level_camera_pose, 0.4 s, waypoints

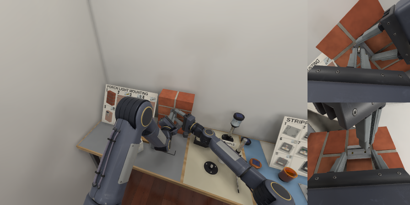R 145 563 627, -64 0 77, -1 -100 0, 63. L 115 543 605, 33 0 94, 66 71 -23, 8. Base. Camera 746, 0 59 81, 100 0 0
R536641407436500577499400500063 L529636401533500594566571477008 B500500500

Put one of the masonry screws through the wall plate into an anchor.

R536641407437500577499400500053 L530636404533500594566571477000
